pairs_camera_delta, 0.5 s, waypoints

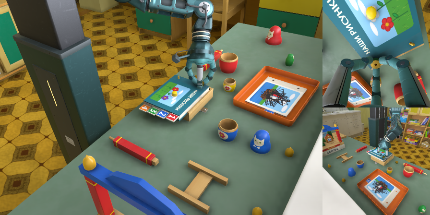R 138 -90 1048, 6 78 63, 14 -63 76, 19, tips 0 -17 151, 14 8 150, -17 10 151. Base. Camera 670, -7 -78 -63

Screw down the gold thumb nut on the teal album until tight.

position x=+1 y=+0 z=-1 rotation rx=+0.0 ry=+0.4 rz=+0.3 grip=+3 thumb thumb_x=+0 thumb_y=-3 thumb_z=+0 index index_x=+2 index_y=+0 index_z=+0 middle middle_x=-2 middle_y=+1 middle_z=+0 | base forward=+0 left=+0 turn_left=+0.0
